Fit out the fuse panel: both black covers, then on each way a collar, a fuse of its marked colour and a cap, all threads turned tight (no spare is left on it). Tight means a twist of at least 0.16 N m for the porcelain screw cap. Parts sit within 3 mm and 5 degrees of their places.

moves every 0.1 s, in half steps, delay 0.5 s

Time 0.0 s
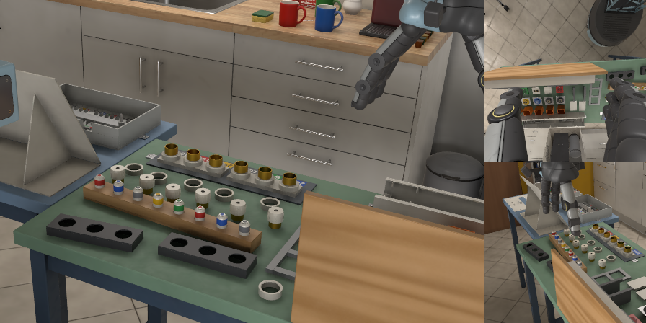C525 R566578464500600500415500553152t500408676i530590678m500590678r470590678e469447446

hold
R490504504500502500500t500503500i500497500m500497500r500497500
R479512513500506500500t500507500i500493500m500493500r500493500
R458524526500512500500t500510500i500490500m500490500r500490500
R437538539500518500500t500510499i500490499m500490499r500490499
R423546548500522500500t500509499i500490499m500490499r500490499
R417548551500524500500t500508500i500490500m500490500r500490500
R416548552500524500500t500507500i500490500m500490500r500490500
R416550552501522501500t500507500i500489500m500489500r500489500
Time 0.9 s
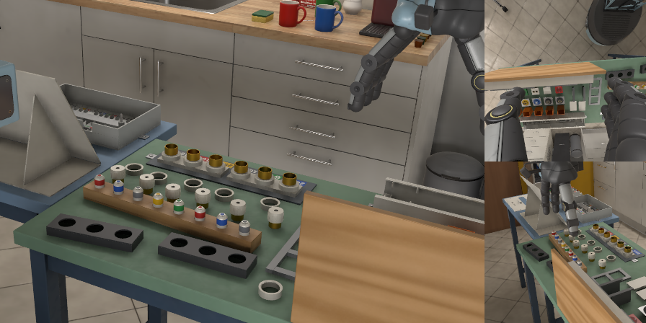C525 R562580466500600500418500557145t500414677i530583679m500583679r470583679e468446448

R416550552501522501500t500507500i500489500m500489500r500489500
R416550552499524501500t500507499i500489500m500489500r500489500
R416550552499524501500t500508499i500489500m500489500r500489500
R416550552501524501500t500509500i500488500m500488500r500488500
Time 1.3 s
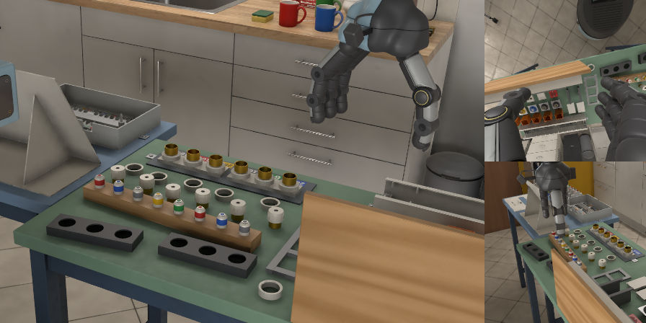C525 R545590477500600500429500570122t500424676i530570678m500570678r470570678e463442455

R417550551501524501500t500509500i500488500m500488500r500488500
R417548551500522500500t500510500i500495500m500495500r500495500
R415550554500522500500t500510500i500495500m500495500r500495500
R415550554500524500500t500510500
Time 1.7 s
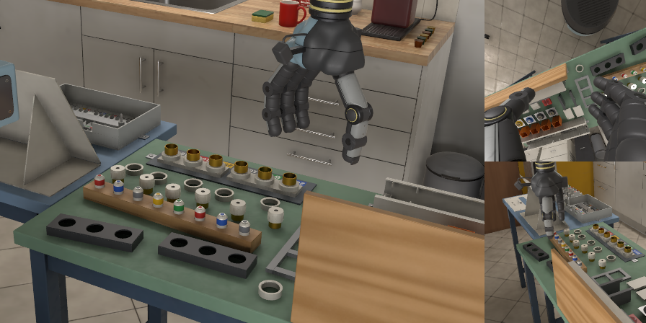C525 R525603489500600500444500583098t500434676i530555678m500555678r470555678e460441464

R416550552501524501500t500510500
R417550551501524501500t500504500i500497500m500497500r500497500
R416550552500522500500t500512498i500492499m500492499r500492499
R416550552500522500500t500502500i500500501m500500501r500500501
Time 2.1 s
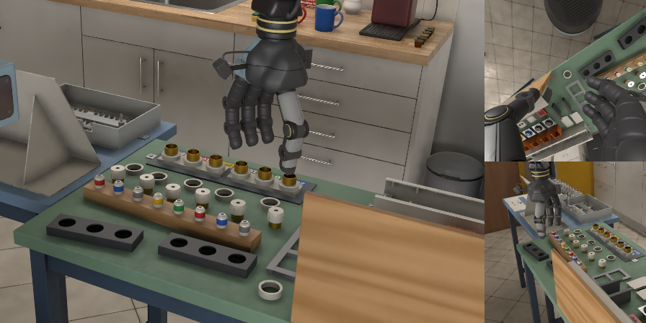C525 R510612499500600500457500590081t500443676i530547678m500547678r470547678e459441475

R415550554500524500500t500504500i500500501m500500501r500500501
R417550551500524500500t500498500i500504500m500504500r500504500
R416550552501522501500t500499500
R416550552501522501500
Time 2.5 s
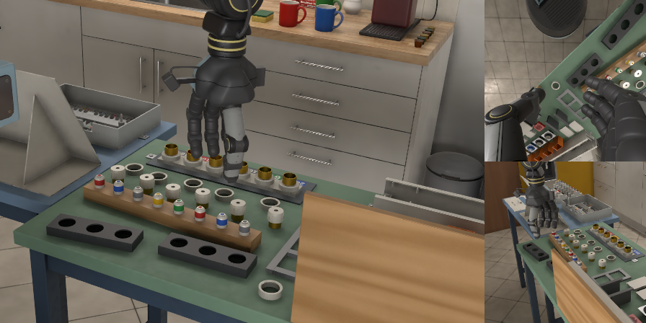C525 R492622510500600500474500596067t500452676i530542678m500542678r470542678e458444489

R417550551500524500500
R417550551500524500500
R416550552501524499500
R417552551503522500500
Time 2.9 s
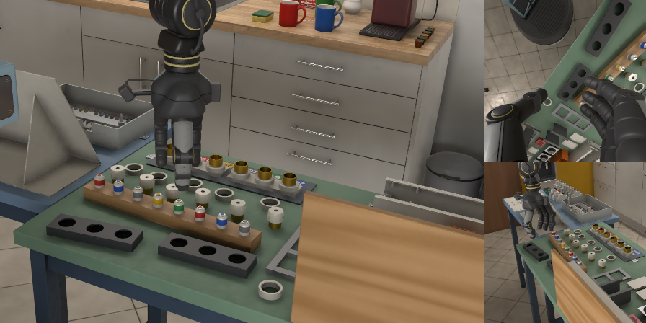C525 R475633521500600500490500600067t500454675i530544678m500544678r470544678e455451506

R422560549501522501500
R427568546500520500500
R436574541500518500500e497574569
R444574535501514501500
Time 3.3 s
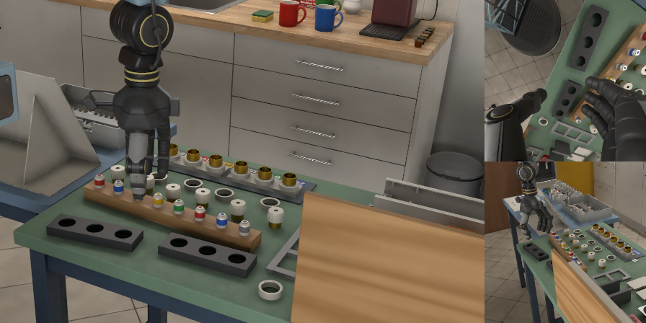C525 R455645533500600500510500599067t500454675i530545678m500545678r470545678e450459524

R461564523501510501500
R476548516503508500500
R483530509
R493516504
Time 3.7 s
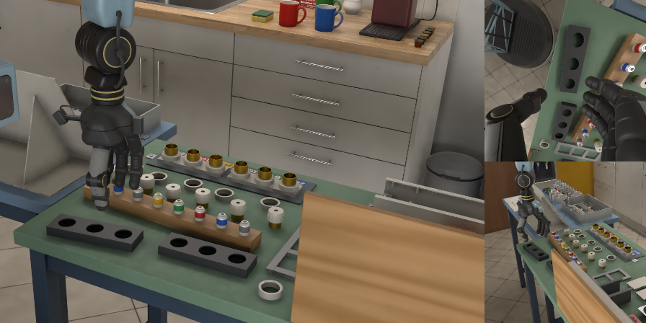C525 R442658542500600500523500597068t500454675i530545678m500545678r470545678e446473541

R499506501500500500500
hold
hold
hold
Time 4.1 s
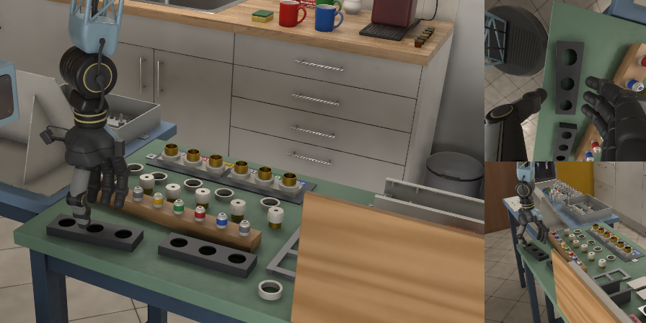C525 R435669546500600501529499596068t500454675i530545678m500545678r470545678e448484548

hold
hold
R499502501
R500512503
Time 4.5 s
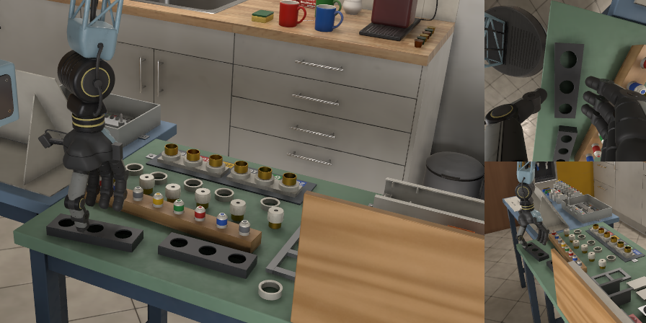C525 R435670546500600501529499596068t500454675i530545678m500545678r470545678e448485549

R500522503
R501526501
R501524501
R501522501
R500522500
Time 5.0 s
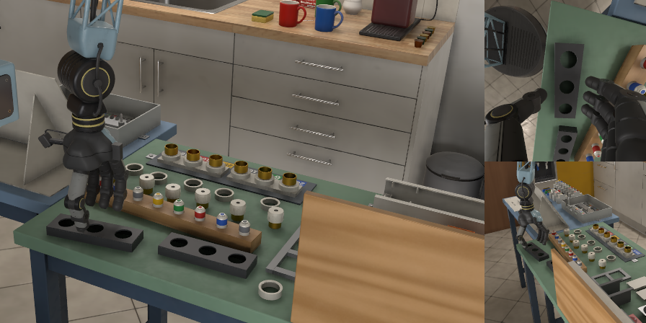C525 R435670546500600501529499596068t500454675i530545678m500545678r470545678e448486549

R500520500
R500518500t500501500i500498500m500498500r500498500
R500512500t500505500i500495500m500495500r500495500
Rt500508500i500492500m500492500r500492500
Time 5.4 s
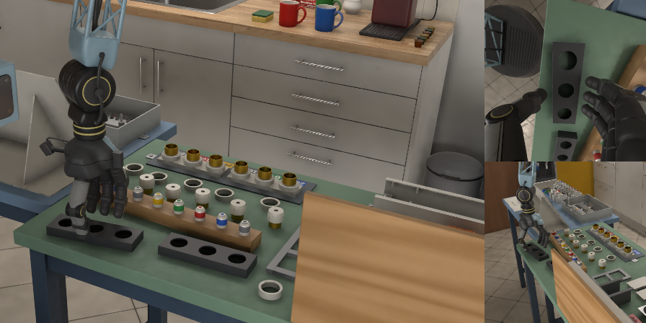C525 R435675547500600501529499596068t500454675i530545678m500545678r470545678e450492551

Rt500511500i500489500m500489500r500489500
Rt500502500i500499500m500499500r500499500
Rt500505500i500499500m500499500r500499500
Rt500509498i500498499m500498499r500497499
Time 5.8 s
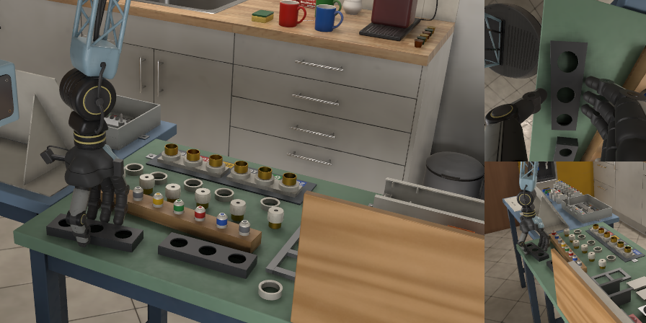C525 R435679547500600500529499596067t500454675i530544678m500544678r470544678e451496552

R500496500i500495499m500495499
R500482500t500510498i500493499m500493499r500493499
R501462501
R506436511500502500500
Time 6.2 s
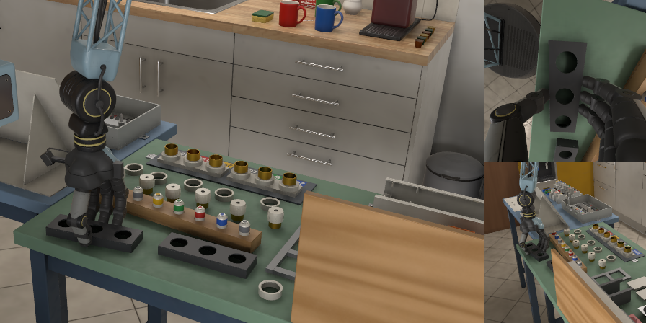C525 R435679547500600501529499596055t500460676i530538678m500538678r470538678e451496552

R513420524
R526426551500502500500i500495499m500495499r500495499
R539446572500504500500
R549470590500506500500
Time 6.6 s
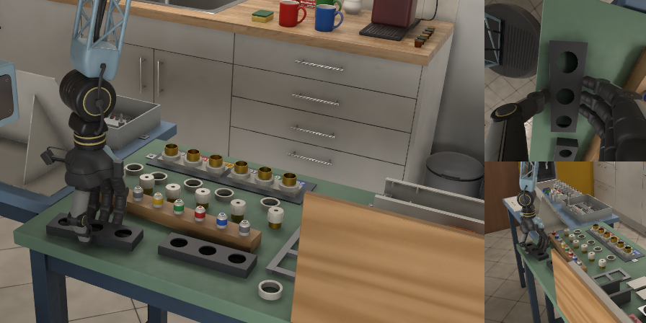C525 R435677547500600501529499596052t500461676i530537678m500537678r470537678e450492551

R552488595500506500500
R551498597500504500500
R551500597500504500500
R554500597500506500500
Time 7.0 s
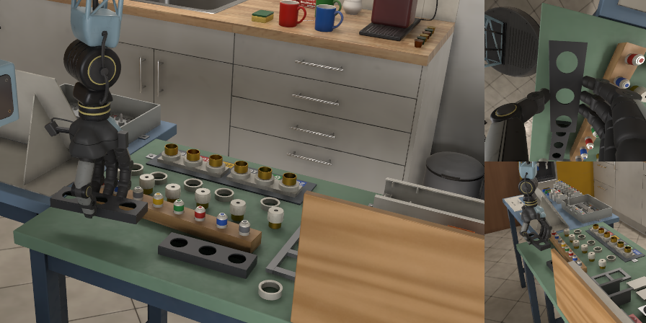C525 R440661556500600501532499595052t500461676i530537678m500537678r470537678e439476548

R554498597501506499500e469534532
R552500595501504499500e472538532
R552498595501504499500e481540529
R554500594501506499500e489546528
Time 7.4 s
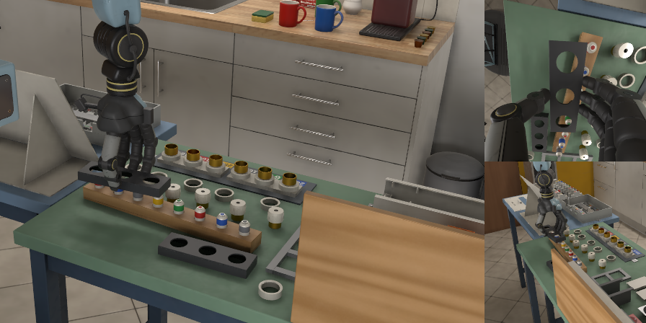C525 R450660574500600501534500594052t500461676i530537678m500537678r470537678e430479554

R552500595e493550527
R554500597501504499500e499554524
R552500595501506499500e503558523
R548508588503506500500e510562521
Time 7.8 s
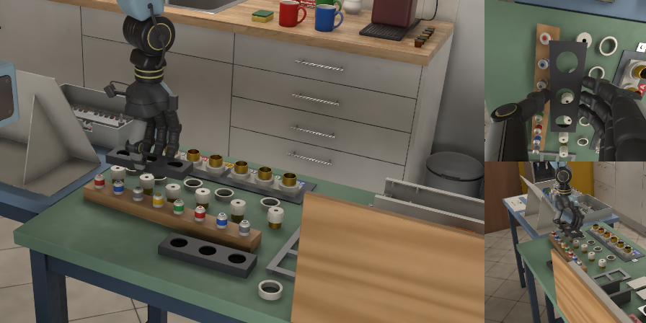C525 R463660596500600500539500592052t500461676i530537678m500537678r470537678e425487560

R542516577503504500500e510566521
R531524555e512556514
R517526531
R507518513
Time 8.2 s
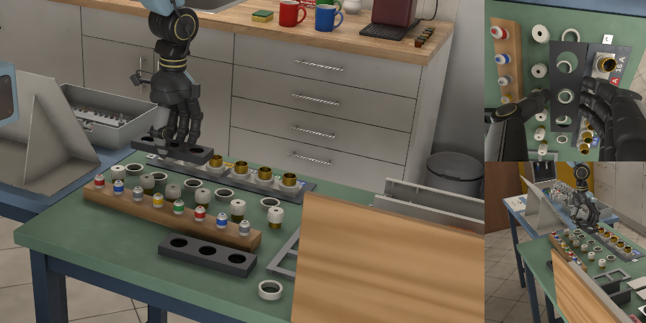C525 R474660617500600500542500591052t500461676i530537678m500537678r470537678e424499566

R504510504
hold
R500502500
hold
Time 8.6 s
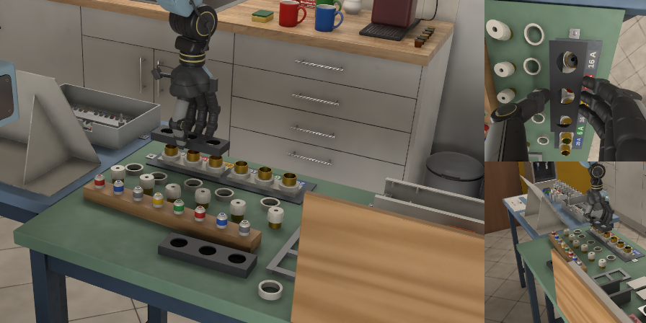C525 R481664629500600500544500590052t500461676i530537678m500537678r470537678e426511570

hold
hold
R501502499500502500500
R501506501
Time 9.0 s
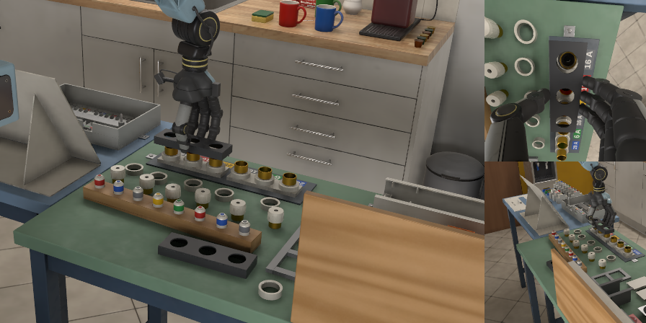C525 R481666629500600501544499590052t500461676i530537678m500537678r470537678e427513570

R500510503
R500510503
R500510503
R501510501
R500510500
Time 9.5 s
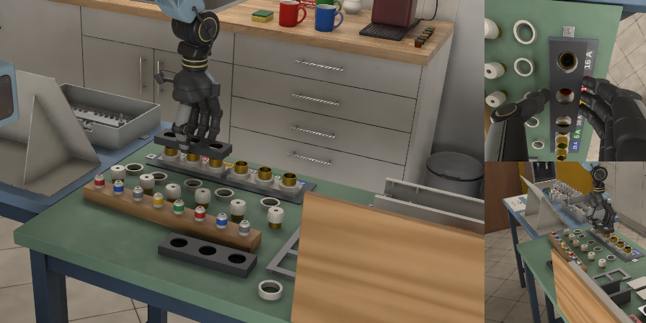C525 R481666630500600501545499590052t500461676i530537678m500537678r470537678e427513570

R500510500
R500510500
R500512500
R500512500
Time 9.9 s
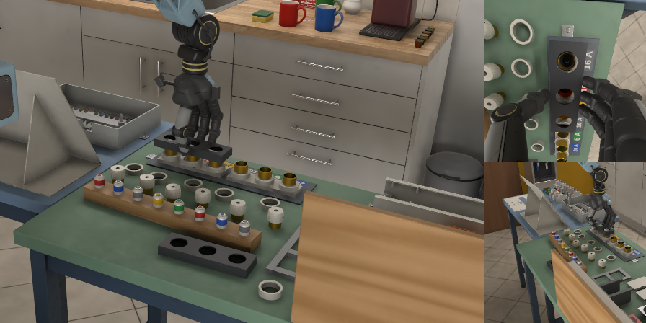C525 R481668630500600501545499590052t500461676i530537678m500537678r470537678e427515570

R500510500
R500508500
R501510499
R501512499
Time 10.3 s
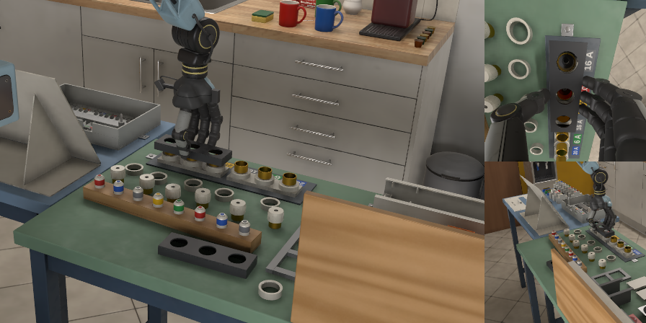C525 R481671630500600501545499590052t500461676i530537678m500537678r470537678e428517571

R499512499
R500510500
R500510500
R500510500
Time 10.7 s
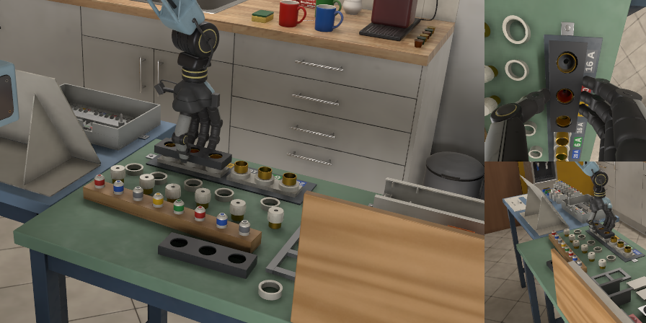C525 R481673630500600501545499590052t500461676i530537678m500537678r470537678e428519571

R500510500
R500508500
hold
hold
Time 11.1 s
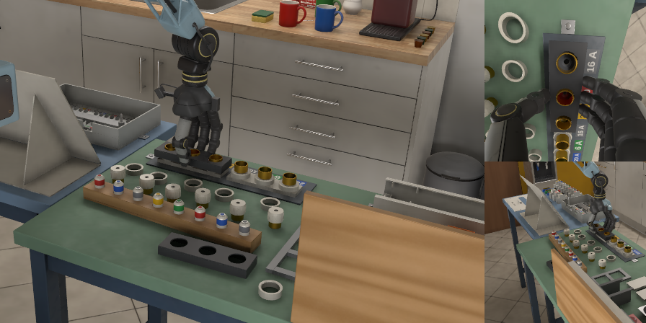C525 R481675630500600501545499590052t500461676i530537678m500537678r470537678e429521571

hold
Rt500507499i500496500m500496500r500496500
Rt500502500i500499500m500499500r500499500
Rt500499500i500501500m500501500r500501500
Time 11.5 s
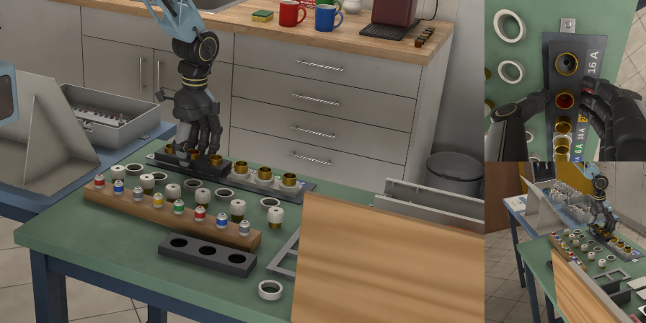C525 R481677630500600501545499590052t500461676i530537678m500537678r470537678e429523571

hold
Rt500499500i500501500m500501500r500501500
Rt500499500i500501500m500501500r500501500
Rt500497500i500503500m500503500r500503500
Rt500493500i500506500m500506500r500506500
Rt500494500
Rt500496500
R500496500
R499482499
R500462497500502500500
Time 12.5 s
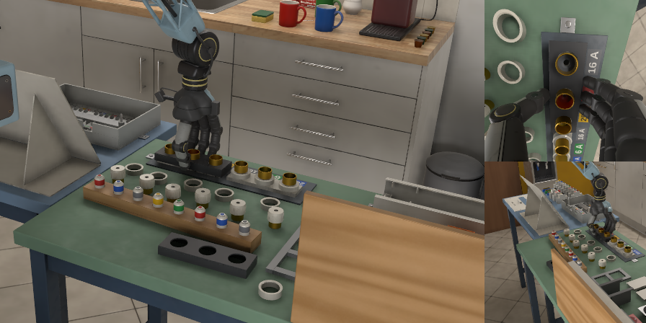C525 R481677630500600501545499590058t500458676i530540678m500540678r470540678e429523571

R500438486500512500500
R500428469500528500500
R499448441500554500500e472434492
R500478417499576501500
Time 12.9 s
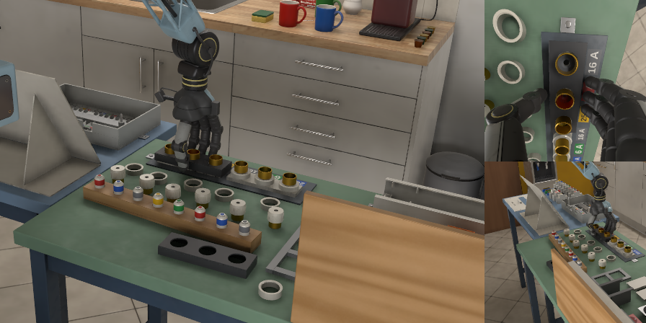C525 R481677630500600501545499590067t500454676i530544678m500544678r470544678e429521571

R499498407499588501500
R500500405499590501500
R500498402500588500500
R499498404500588500500e484476496
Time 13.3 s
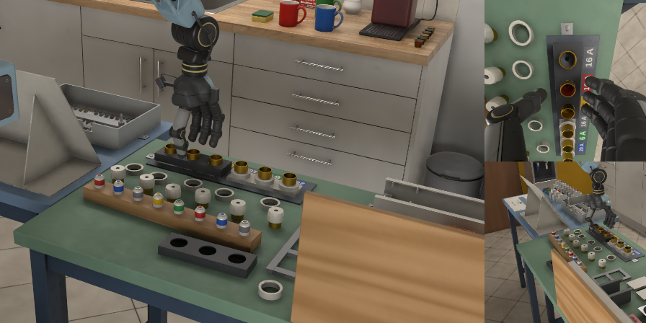C525 R481664624501600501562498578067t500454676i530544678m500544678r470544678e425508569

R499500404499588501500
R497502405499588501500
R500500405499588501500
R499500404499586501500
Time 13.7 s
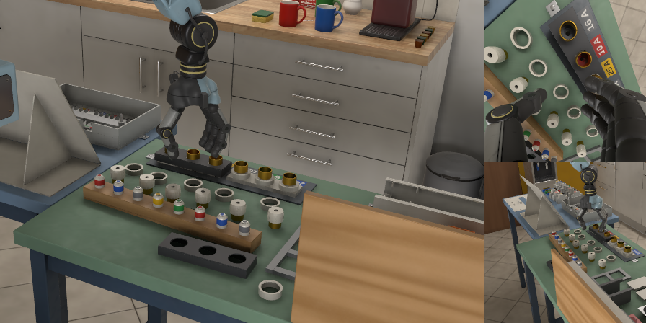C525 R481663604501600501597499525067t500453676i530544678m500544678r470544678e422500567

R500500405499586501500e499490496
R500500405497588500500e503492494
R497500405499588501500e511490491
R499500404500586500500
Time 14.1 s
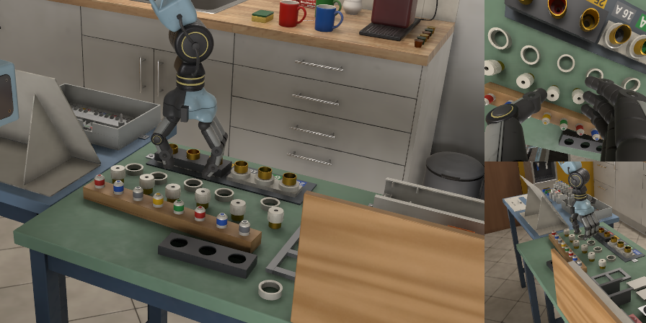C525 R480663586501600501595499469067t500453676i530544678m500544678r470544678e421495566

R500502402500586500500
R500502405499586501500e530494487
R500506411499582501500e532502490
R499514418500574500500e538510490
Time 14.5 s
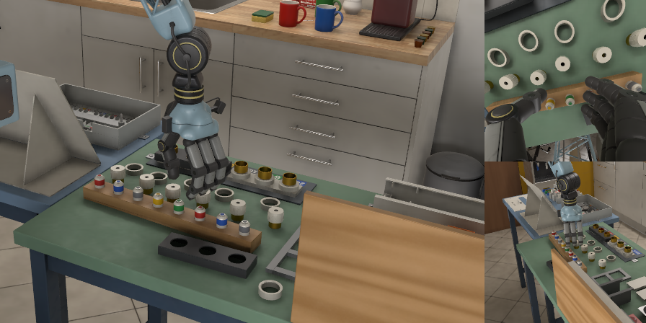C525 R480663564500600500550500413067t500453676i530544678m500544678r470544678e423492564

R499524441500554500500e534516494
R499526463499532501500e525522500
R500520483497516500500e516518501
R498512493e507510501
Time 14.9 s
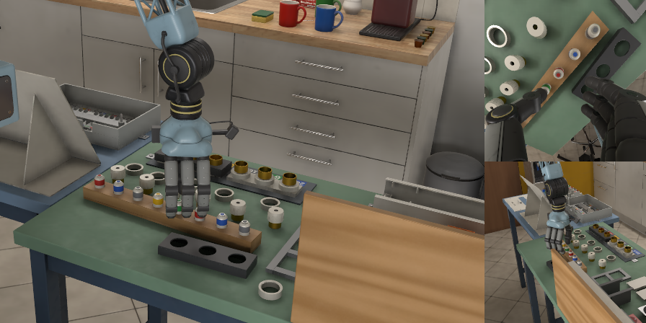C525 R480664544500600500490500401067t500453676i530544678m500544678r470544678e430491560

R499504499500502500500e501504501
hold
R500500500
hold
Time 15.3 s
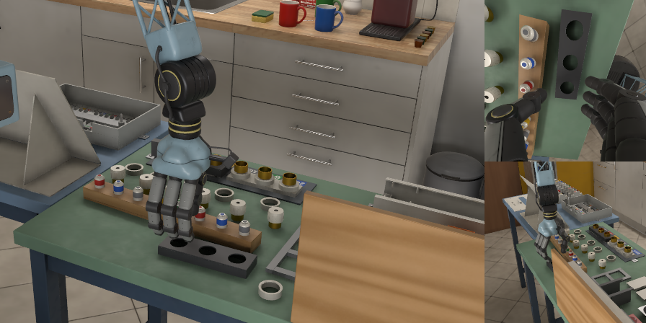C525 R480669535500600499461499408067t500453676i530544678m500544678r470544678e436494559

hold
hold
R499514501t500501500
R497530503500502500500t500504500i500498500m500498500r500498500
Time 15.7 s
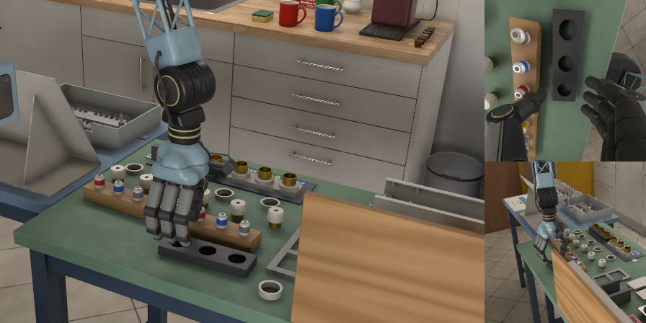C525 R480669535500600499461499408067t500453676i530544678m500544678r470544678e437495560

R497532503t500501500m500499500r500499500
R500526500t500502500i500499500m500499500
R500520497t500505500i500497500m500497500r500497500
R500520497t500501500i500499500m500499500r500499500
R501520501t500505500i500497500m500497500r500497500
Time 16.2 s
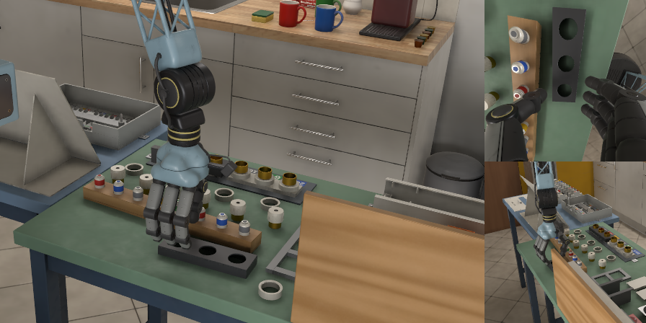C525 R479673535499600499460499408065t500455676i530544678m500544678r470544678e438498560

R499518501t500502500
R499510501t500505500i500495500m500495500r500495500
R500504500t500505500i500495500m500495500r500495500
Rt500505500i500495500m500495500r500495500
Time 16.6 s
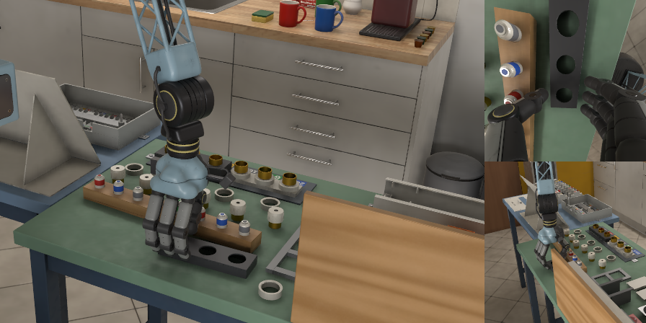C525 R479677535500600499460499408061t500457676i530542678m500542678r470542678e439502562

Rt500501500i500499500m500499500r500499500
Rt500505499i500498500m500498500r500498500
Rt500509498i500497499m500497499r500497499
R500496500t500511497i500495499m500495499r500495499
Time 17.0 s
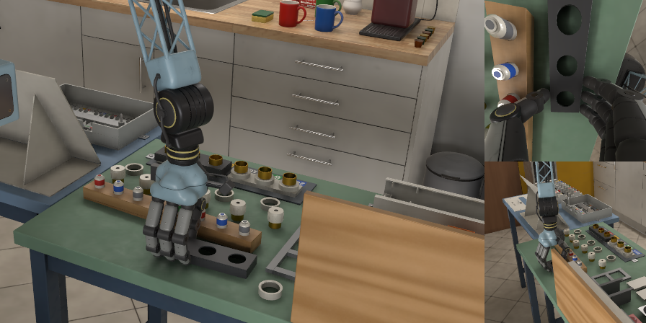C525 R479680535500600499460499408054t500461676i530538678m500538678r470538678e440505562

R500482500
R501460501t500511498i500494499m500494499r500494499e486464492
R506434508500490500500t500510498
R514414520500474500500
R533420538500450500500
R547440554500428500500e469468498
R558466567497414500500e482496507
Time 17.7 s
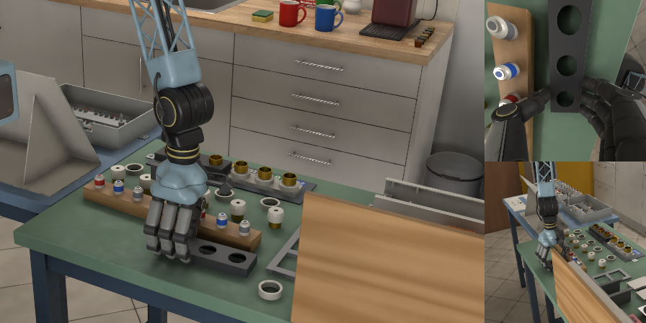C525 R479677535500600499460499408052t500462676i530538678m500538678r470538678e438501561

R558486570499410499500e499510507
R559496568500410500500
R559500566500412500500
R559500568501412499500
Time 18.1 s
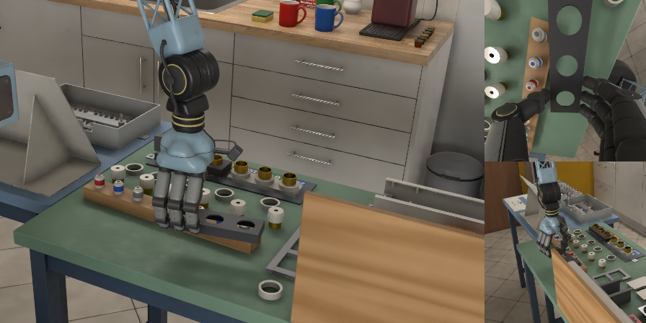C525 R484661541500600500485500401052t500462676i530537678m500538678r470538678e433489558

R556500568501412499500
R558498567501412499500e531520494
R559498568501412499500e534524494
R558500567500410500500e539526491
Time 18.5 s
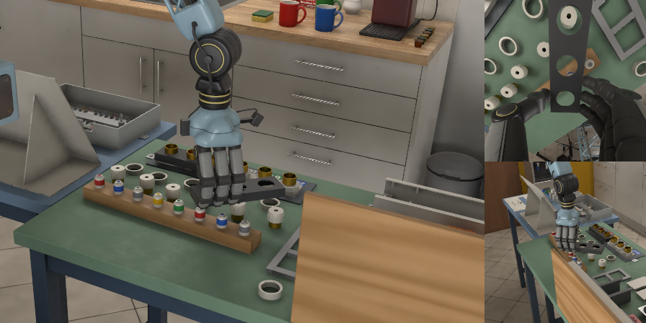C525 R496658555500600499548499412052t500462676i530537678m500538678r470538678e434492559

R558500567500410500500e542526488
R559498566501412499500e544526487
R558498567503412500500e546532487
R558500567503412500500
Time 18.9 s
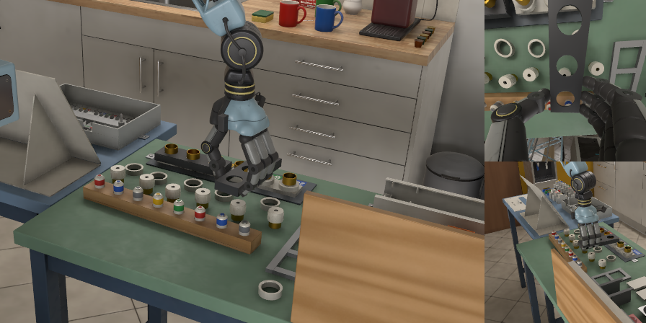C525 R510658571501600499594499467052t500462676i530537678m500538678r470538678e441496558

R558504567501412499500
R555516564501416499500
R549528559501424499500
R536534540501444499500
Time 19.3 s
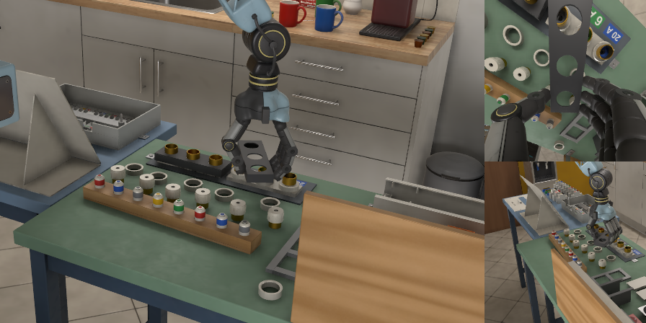C525 R521658583501600499597499524052t500462676i530537678m500538678r470538678e449503556

R522532524503466500500
R510522513503484500500
R504512504
R500504503501498499500
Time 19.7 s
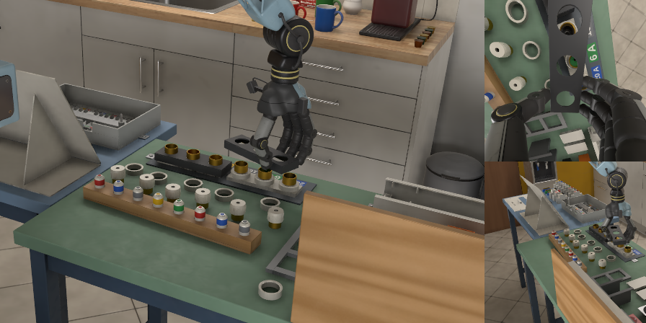C525 R534661599500600500559500581052t500462676i530537678m500538678r470538678e460515554

hold
hold
hold
hold
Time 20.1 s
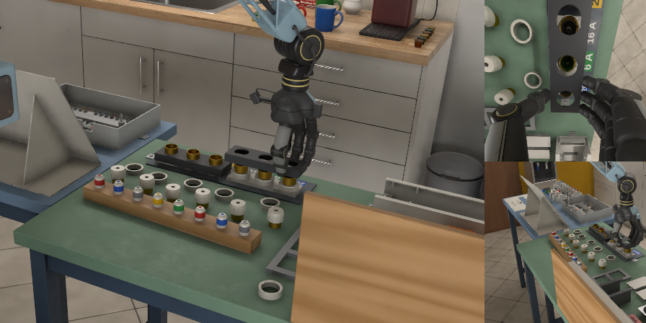C525 R537666602500600500545499589052t500462676i530537678m500538678r470538678e463522553

R500502500
R500506500500502503500
R500510500
R500512500
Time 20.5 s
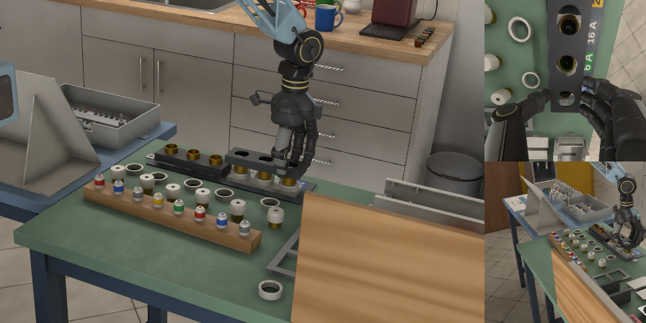C525 R537667602501600501544499590052t500462676i530537678m500538678r470538678e463522553

R497512500
R497512500
R497510500
R500510500
R500510500
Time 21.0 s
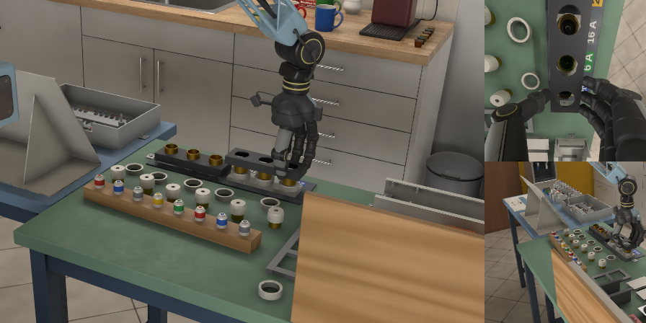C525 R537668602500600501545499589052t500462676i530537678m500538678r470538678e464524552

R500510500
R500510500
R500512500
R500512500
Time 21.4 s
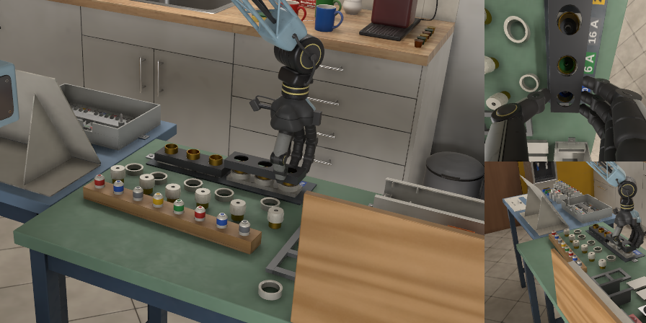C525 R537671602500600501545499589052t500462676i530537678m500538678r470538678e464526553

R500510500
R500510500
R500510500
R500512500
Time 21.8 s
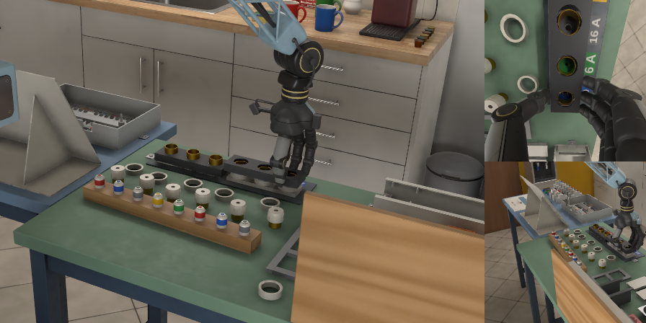C525 R537673602500600501545499589052t500462676i530537678m500538678r470538678e465528553

R500512500
R499508499
hold
hold
